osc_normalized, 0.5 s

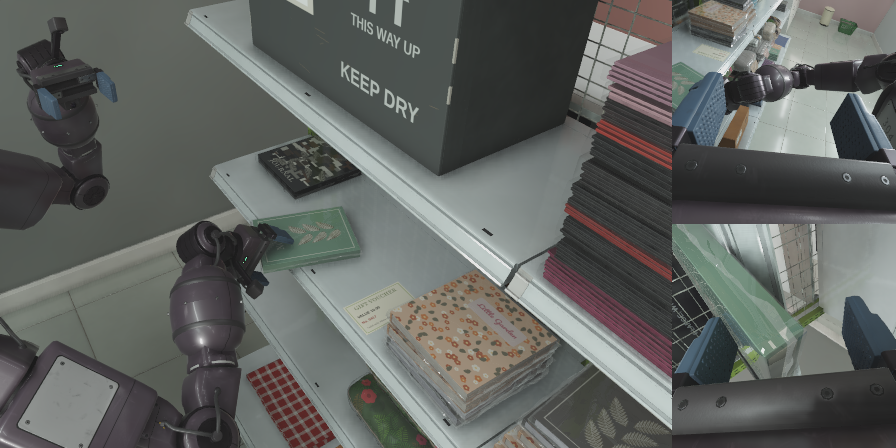R 666 -113 972, 80 1 -60, -60 0 -80, 94. L 436 124 1289, 18 -98 -7, -98 -18 4, 94. Camera 294 -925 1788, 42 65 -64, 84 -54 0

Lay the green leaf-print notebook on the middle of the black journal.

[-0.014, -0.003, 0.069, -0.005, -0.023, -0.005, -1.00, 0.000, 0.000, 0.000, 0.000, 0.000, 0.000, -1.00]
